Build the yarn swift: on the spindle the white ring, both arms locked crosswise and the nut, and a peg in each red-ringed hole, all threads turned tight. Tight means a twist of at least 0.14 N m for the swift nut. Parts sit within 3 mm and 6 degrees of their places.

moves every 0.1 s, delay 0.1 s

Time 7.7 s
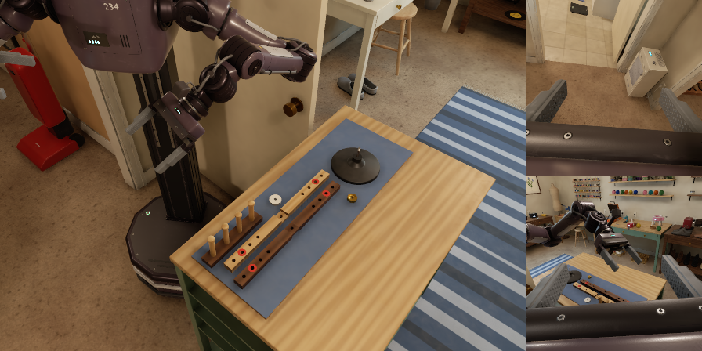C548 R376622427599507491491495401110e286663491 L432661411426549454437473573110e521659499

L503549514525484493500e508473488
L512549516524481493500e507475492
L520549518523479492500e506475493
L527548519521476491500e506477496
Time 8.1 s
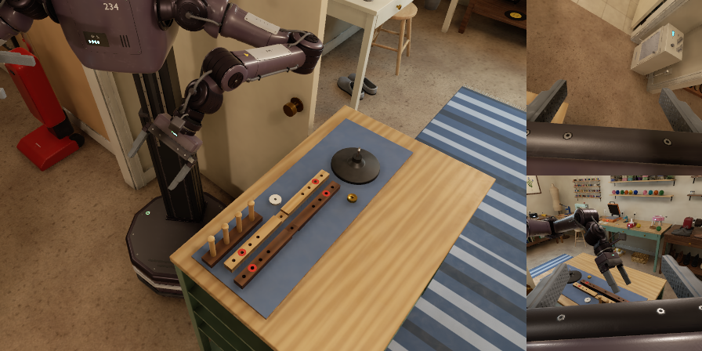C548 R376622427599507491491494401110e286663491 L433683416442572461419458541110e524648495

L534545521519474491500e505478499
L540542523517473491500e504479501
L545539524515472490500e504480502
L548534526513471490500e503483504
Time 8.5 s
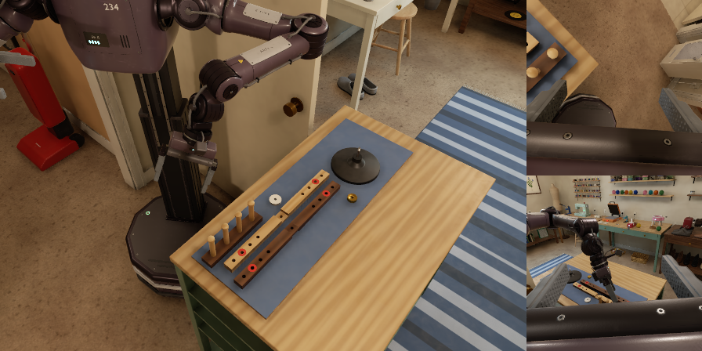C548 R376622427599507491491494401110e286663491 L448703424467589467407464495110e527636495

L549530528510470490500e503485506
L550526531508471490500e502484507
L550521531507472490500e502485508
L549517531505472491500e502488509
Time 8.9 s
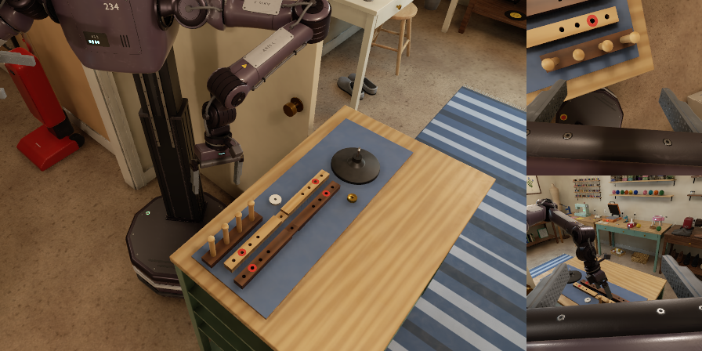C548 R376622427599507491491494401110e286663491 L469717435495596474416481450110e528627499

L545512530503474491500e501489510
L541509531502476492500e501491510
L538507531502477492500e501494511
L533506529501479493500e500494508
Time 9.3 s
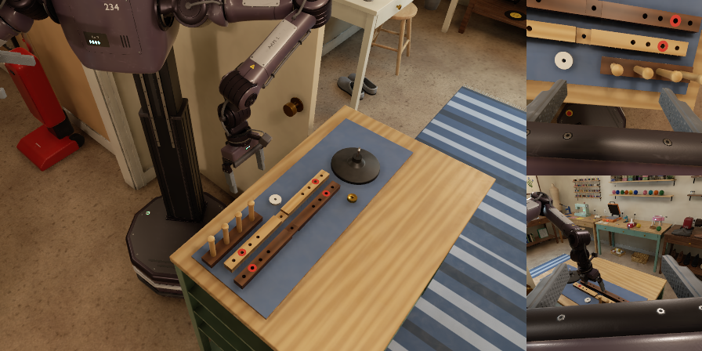C548 R376622427599507491491495401110e286663491 L492723450519597482444496417110e528619505

L528504526500482494500e500494508
L524503524500485495500e500497509
L519501519500488495500
L514501517500490496500
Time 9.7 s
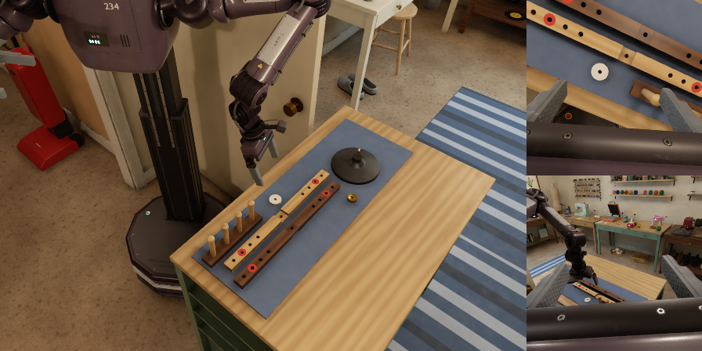C548 R376622427599507491491494401110e286663491 L504725460531595489468499405110e528616509

L510500513500493497500
L506499509500496498500
L503499505500498499500
hold
